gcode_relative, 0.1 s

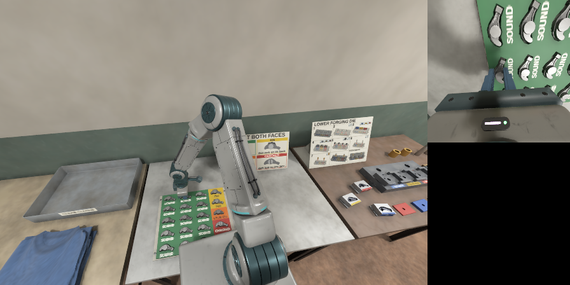R 427 186 28, 0 0 -100, -100 10 0, 19. Base. Camera 4 130 787, 71 -18 -68, -24 -97 0

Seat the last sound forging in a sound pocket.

G91 G1 X0.1 Y0.1 Z-0.4 A0.0 B0.0 C0.0 S42.4
